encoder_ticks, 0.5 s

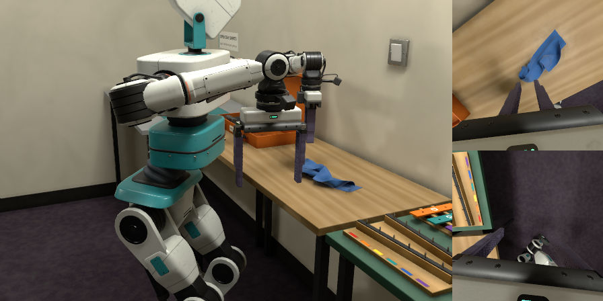R joints 113 71 -98 109 -78 101 -81, 400 -361 189, 0 0 -100, -87 -50 0, 128. L joints 89 49 -79 117 94 -100 87, 398 199 135, 0 0 -100, 34 -94 0, 36. Torso joints 297. Base. Camera 644 -1345 576, -32 90 -30, 94 33 -1
3337,2859,938,3292,1159,3202,1122,128,3066,2611,1147,3377,3119,916,3042,36,297,0,0,2048

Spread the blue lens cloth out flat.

3336,2857,938,3290,1159,3201,1122,128,3065,2613,1148,3378,3118,917,3040,36,297,4,0,2093
